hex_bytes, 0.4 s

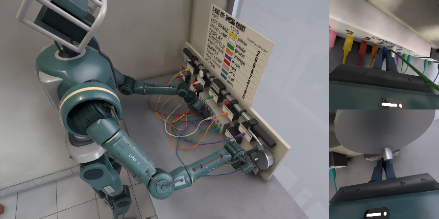R 365 848 510, 52 83 20, 36 0 -93, 12. L 230 870 852, 65 76 -10, 33 -39 -86, 12. Base. Camera 908, 0 70 71, 100 0 0

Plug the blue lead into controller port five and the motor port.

8167FB80F7F880C804C1E8117FA80A800800800C1E7FB8017FF
